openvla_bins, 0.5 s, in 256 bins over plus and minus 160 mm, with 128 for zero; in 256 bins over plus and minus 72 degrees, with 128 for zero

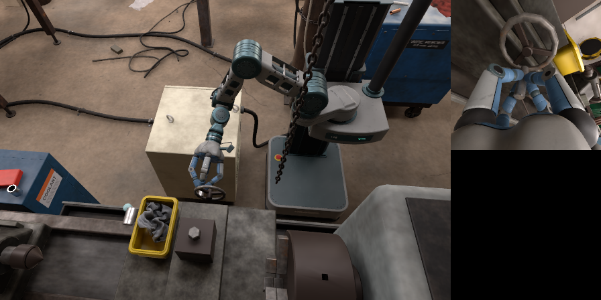R -85 121 1002, -24 93 -28, -97 -25 1, 10, tips 0 -19 155, 9 0 155, 0 10 156, -22 0 158. Camera 1773, -3 -55 -83

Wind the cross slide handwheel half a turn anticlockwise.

122 116 109 143 70 145 0 127 128 128 128 128 129 126 129 129 129 128 127
